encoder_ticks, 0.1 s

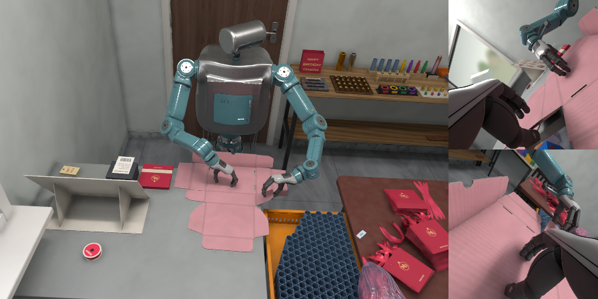R joints 54 14 -42 83 61 -78 -39, 529 -25 797, 1 0 -100, 17 99 1, 57, tips 15 11 124, 21 82 125, 4 84 125. L joints 60 36 -50 62 126 -53 -91, 631 168 835, 31 -48 -82, -19 81 -55, 32, tips 16 -18 125, 21 -65 125, 4 -65 125. Torso joints 234. Base. Camera 1774 -56 2041, -77 1 -64, -2 100 5
2663,2207,1567,2996,2742,1162,1608,57,15,11,124,21,82,125,4,84,125,2734,2462,1477,2750,3486,1445,1010,32,16,-18,125,21,-65,125,4,-65,125,234,0,0,2048

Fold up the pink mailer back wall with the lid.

2650,2208,1565,2985,2738,1175,1601,54,18,15,124,21,84,125,3,84,126,2790,2461,1426,2776,3418,1425,1046,27,16,-19,125,21,-60,125,4,-60,125,233,0,0,2048
